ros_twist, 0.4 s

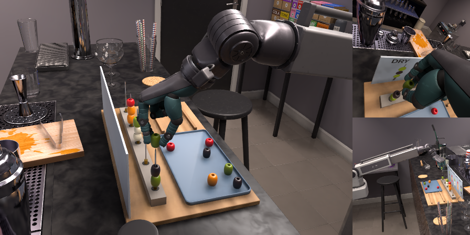R 828 -223 154, 12 7 -99, 56 -83 1, 12, tips 15 33 122, 24 61 122, 6 59 123, -8 29 67, -17 31 60. Base. Camera 1088 220 471, -50 -73 -47, -84 55 4

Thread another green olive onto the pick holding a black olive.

twist: {linear: {x: -0.001, y: 0.000, z: -0.063}, angular: {x: 0.00, y: 0.00, z: 0.00}}
gripper: {position: 0.000}
thumb: {thumb_x: 0.000, thumb_y: 0.000, thumb_z: 0.000}
index: {index_x: 0.000, index_y: 0.000, index_z: 0.000}
middle: {middle_x: 0.000, middle_y: 0.000, middle_z: 0.000}
ring: {ring_x: 0.000, ring_y: 0.000, ring_z: 0.000}
little: {little_x: 0.000, little_y: 0.000, little_z: 0.000}
cmd_vel: {linear: {x: 0.000, y: 0.000}, angular: {z: 0.000}}
